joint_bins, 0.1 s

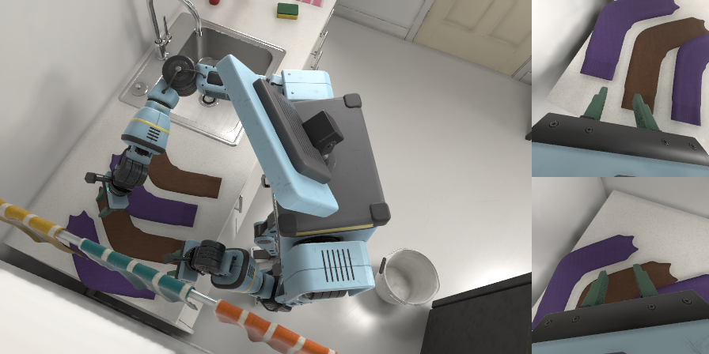R joints 102 21 -110 88 57 -52 72, 600 -66 1022, 61 14 -78, 21 -98 -1, 45. L joints 14 -1 -21 135 -3 -107 6, 387 126 989, 57 -13 -81, -23 -97 0, 45. Torso joints 520. Base. Camera 224 405 2173, -11 -42 -90, -99 11 7

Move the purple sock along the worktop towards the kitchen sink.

123 120 130 108 138 134 112 97 135 129 134 118 134 127 124 97 128 128 128 128
